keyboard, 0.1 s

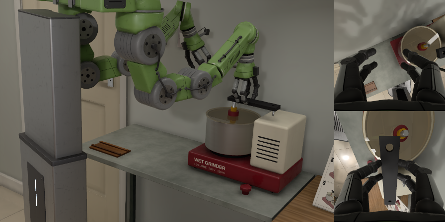R 318 464 1677, 8 99 7, 65 -11 75, 31, tips 19 -22 146, 18 25 146, -18 24 146, -18 -23 146. L 158 384 1884, 37 91 21, 49 0 -87, 58, tips 19 37 146, 18 -38 147, -18 -37 147, -18 37 147. Base. Camera 784, 1 30 95, 100 -3 0

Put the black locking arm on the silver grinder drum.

R> d3 r1 w14 k1 q1 j2 x15 L> w1 x1
